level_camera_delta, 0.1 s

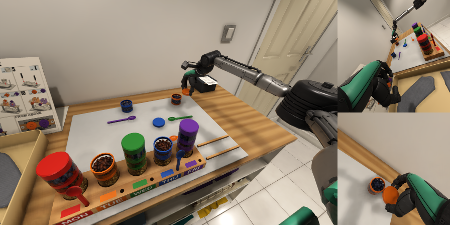R 120 343 629, -1 100 0, -37 0 93, 50, tips 15 15 124, 24 79 125, 5 79 125, -10 40 60, -21 40 54. L -528 227 163, 18 97 16, -69 24 -68, 16, tips 17 -25 106, 17 -68 108, 6 -43 74, -10 -40 66, -22 -39 59. Base. Head -23 31. Camera 438, 3 62 78, 100 -5 0

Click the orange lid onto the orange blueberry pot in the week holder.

R461484505500499500485t505552478i497471493m500474491r500501498l500500499 L500500500500500500501i500500500m500500500r500500500l500500500
